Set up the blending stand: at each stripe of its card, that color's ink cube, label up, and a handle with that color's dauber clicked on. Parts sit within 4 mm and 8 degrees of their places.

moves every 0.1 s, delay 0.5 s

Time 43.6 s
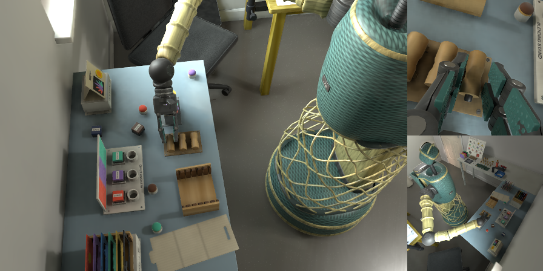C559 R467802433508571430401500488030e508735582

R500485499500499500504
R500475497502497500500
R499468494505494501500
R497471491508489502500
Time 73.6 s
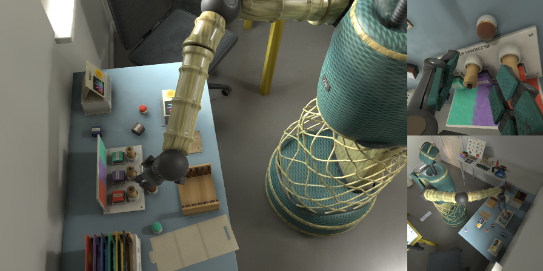C559 R453784387462588529438499421051e511698479

R503500493489511491500
R504499492488511491500
R504500491487511491500
R503500492487511492500
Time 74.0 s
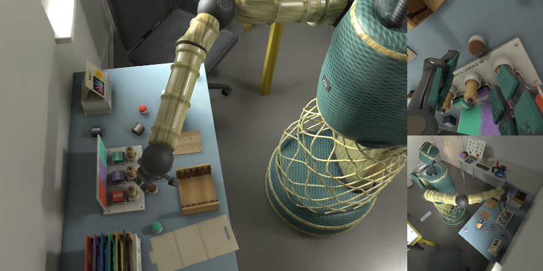C559 R455783383482597519426499433051e508704481

R503500492487511492500
R503500492487511493500
R503500491487511494500
R504501491486511494500
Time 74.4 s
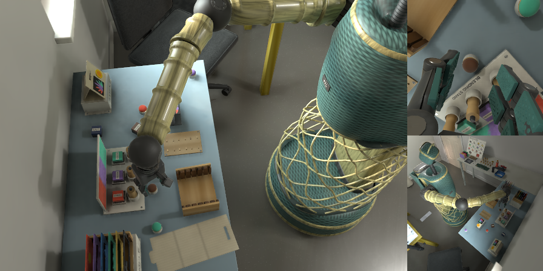C559 R457783379497600503415499447051e505709487

R504501492486511494500
R503500492486511495500
R502501491485511496500
R503501490485511496500
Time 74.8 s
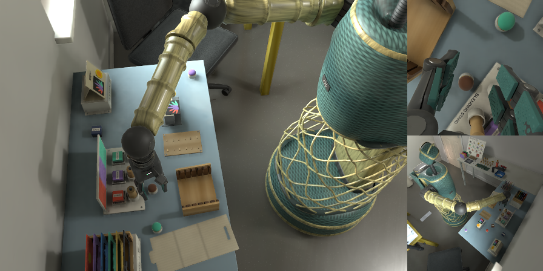C559 R458783376506599486408499460051e502713493

R503502491485511497500
R503503491485511498500
R502502490485511499500
R502503490485510499500
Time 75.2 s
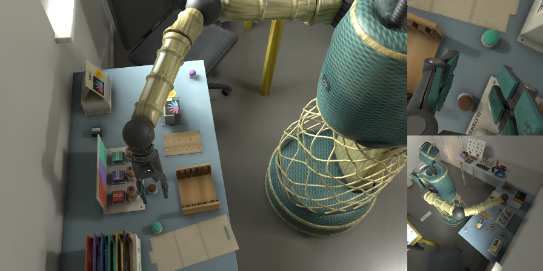C559 R459784372509593464403500476051e499718502

R503505489484510499500
R501506489484511501500
R501507488486511502500
R502510487487510501500
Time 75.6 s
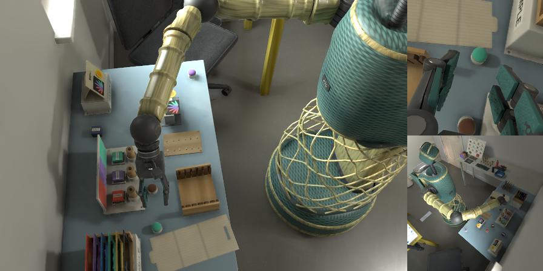C559 R460785367503581441400500495051e497724514

R501512488489508501500
R500512490493505501500
R500508493
R501504497
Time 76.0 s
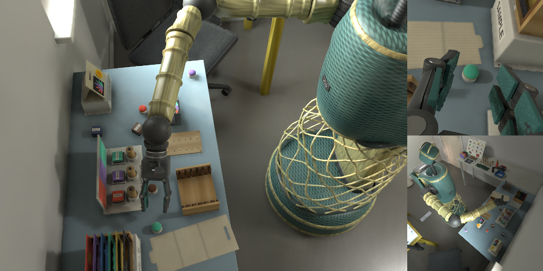C559 R461788362491565425401500511051e496727519

hold
hold
hold
R500504498
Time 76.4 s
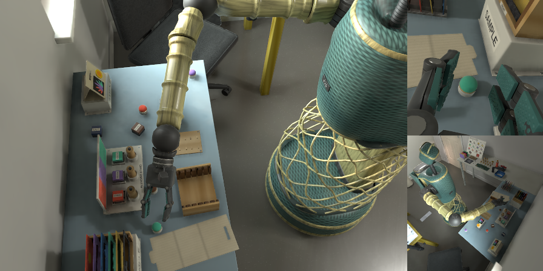C559 R461792358484556419402501519051e496725517

R499508496
R499514492
R498517490499500501500
R499516491
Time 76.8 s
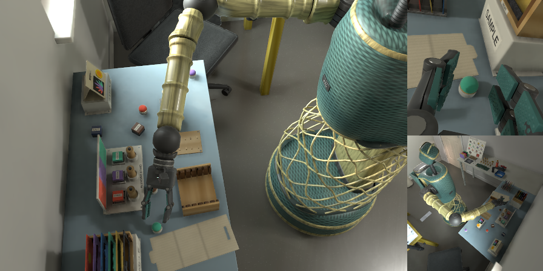C559 R461792358484556419402500519051e497725516

R499512493500500500500
R499509495
R499507496
hold
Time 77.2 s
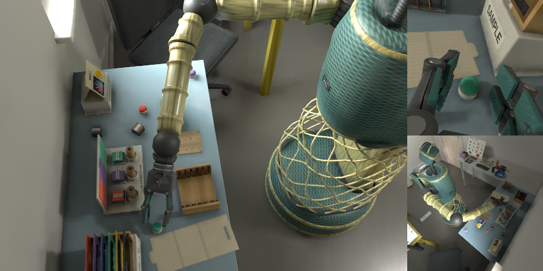C559 R460797355484556419402500519051e496728514

hold
hold
R500500500500500500470
hold
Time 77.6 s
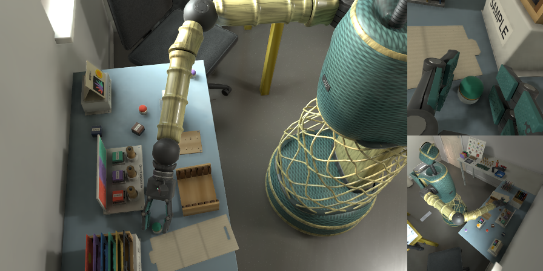C559 R460802352484556418402500519051e496732510

hold
hold
R501499500
R501494500
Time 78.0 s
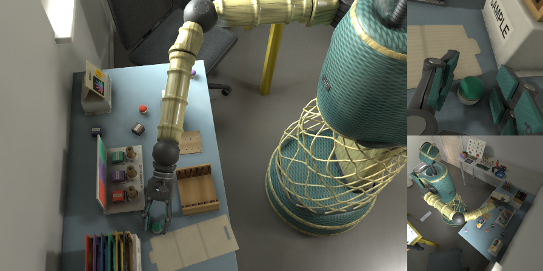C559 R460803352484556418402500519051e497733510

R500485500
R499471502500501500500
R497460507500502500500
R494455516500504500500
